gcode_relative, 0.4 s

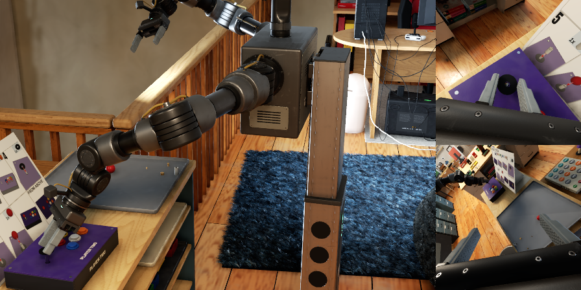R 570 -179 1298, 8 82 -57, 87 -33 -36, 110. L 511 682 965, 45 44 -78, 69 -72 0, 35. Camera -294 1952 1784, 25 -90 -36, -96 -27 0

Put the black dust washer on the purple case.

T2 G91 G1 X-0.3 Y-0.4 Z-23.0 A0.0 B0.0 C0.0 S33.3
